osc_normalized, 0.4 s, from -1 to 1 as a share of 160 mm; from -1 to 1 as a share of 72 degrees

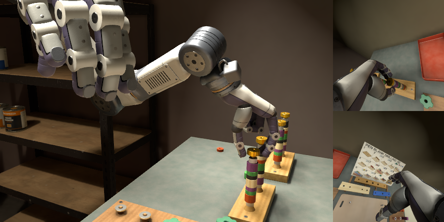R 633 53 355, 0 0 -100, 100 0 0, 96, tips 15 -12 123, 21 106 124, 4 106 125, -13 107 122, -28 104 102. L 566 458 153, 1 -1 -100, -55 -83 0, 29, tips 14 -25 124, 24 -69 126, 7 -69 125, -10 -40 66, -21 -40 59. Camera 870 -72 387, -70 67 -25, 69 72 0

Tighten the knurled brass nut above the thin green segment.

[0.000, 0.000, 0.000, 0.000, 0.000, 0.000, -1.00, 0.000, 0.000, 0.000, 0.000, 0.000, 0.000, 0.000, 0.000, 0.000, 0.000, 0.000, 0.000, 0.000, 0.000, 0.000, 0.006, -0.003, -0.002, -0.001, -0.001, 0.468, 0.50, 0.004, -0.026, 0.001, 0.000, 0.038, 0.000, 0.000, 0.024, 0.000, 0.000, 0.000, 0.000, 0.002, 0.005, 0.007]
